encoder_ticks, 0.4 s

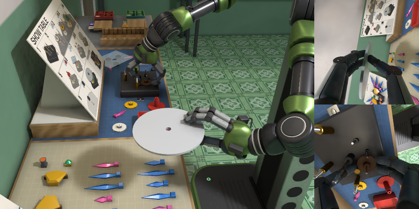R joints -24 -2 75 -34 -46 -123, 462 -100 34, 0 0 -100, -96 26 0, 42, tips 0 -30 130, 12 29 130, -12 29 130. L joints 66 -13 77 61 -80 -115, 384 336 177, 88 -45 17, 15 -8 -98, 0, tips 0 9 144, 12 -7 146, -12 -6 146. Torso joints 825. Base. Camera 528 928 625, -9 -83 -56, -100 9 2
1776,2025,2907,1657,1525,653,42,0,-30,130,12,29,130,-12,29,130,2804,1897,2924,2745,1135,744,0,0,9,144,12,-7,146,-12,-6,146,825,0,0,2048

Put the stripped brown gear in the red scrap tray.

1775,2025,2906,1656,1525,654,31,0,-25,130,12,24,130,-12,23,130,2804,1897,2924,2746,1135,742,0,0,-16,130,12,20,129,-12,17,132,825,0,0,2048
